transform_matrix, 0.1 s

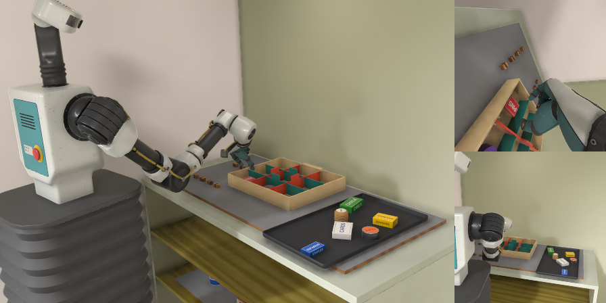R 656 -72 101, 51 -8 -86, 15 99 0, 29, tips 15 16 124, 15 78 126, 7 42 69, -10 41 60, -22 40 54. Base. Camera -630 -1262 689, 68 68 -29, 69 -72 -6
matrix: -0.848 0.152 0.508 0.656 0.131 0.988 -0.076 -0.072 -0.514 0.002 -0.858 0.101; gripper: 0.029; thumb: 0.015 0.016 0.124; index: 0.015 0.078 0.126; middle: 0.007 0.042 0.069; ring: -0.010 0.041 0.060; little: -0.022 0.040 0.054
base: 0.000 0.000 0.000

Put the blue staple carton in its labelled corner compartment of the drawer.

matrix: -0.857 0.152 0.492 0.632 0.132 0.988 -0.075 -0.116 -0.498 0.000 -0.867 0.115; middle: 0.007 0.043 0.073; ring: -0.010 0.041 0.061; little: -0.022 0.039 0.056
